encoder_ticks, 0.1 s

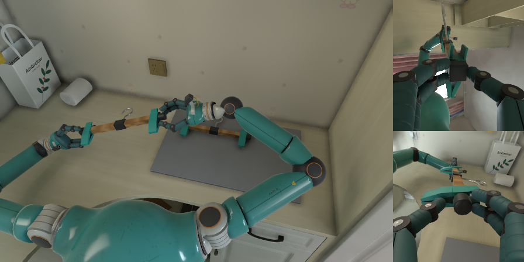R joints 120 94 -54 121 153 -41 43, 434 -54 319, 7 95 -30, 99 -3 16, 35, tips 0 -27 145, 12 26 146, -12 25 146. L joints 27 88 -4 103 25 76 -109, 439 271 213, 1 -88 48, 2 48 88, 21, tips 0 19 145, 12 -19 146, -12 -19 146. Torso joints 270. Base. Camera -222 -209 987, 67 5 -74, 6 -100 -1
3414,3120,1434,3423,3791,1578,2532,35,0,-27,145,12,26,146,-12,25,146,2356,3044,2007,3223,2335,2913,809,21,0,19,145,12,-19,146,-12,-19,146,270,0,0,2048

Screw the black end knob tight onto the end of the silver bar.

3329,3108,1518,3421,3789,1577,2188,35,0,-26,145,12,26,146,-12,25,146,2358,3039,2006,3225,2338,2912,808,5,0,-7,132,12,1,139,-12,-2,141,270,0,0,2048
